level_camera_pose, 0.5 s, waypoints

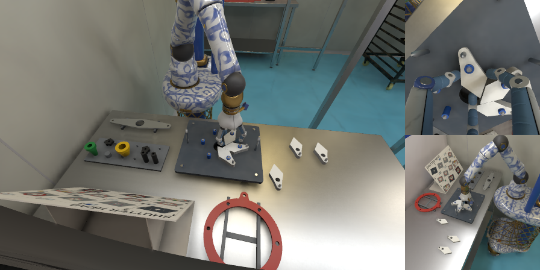R 98 567 506, 2 100 0, 24 -1 -97, 52, tips 0 -33 146, 33 18 146, -27 16 146. Base. Camera 620, -1 73 68, 100 1 0
R524642377502600500524499403052t500500500i500500500m500500500 B500500500

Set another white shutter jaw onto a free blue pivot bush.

R546620376502600500563499422064t500494501i502502500m493504500
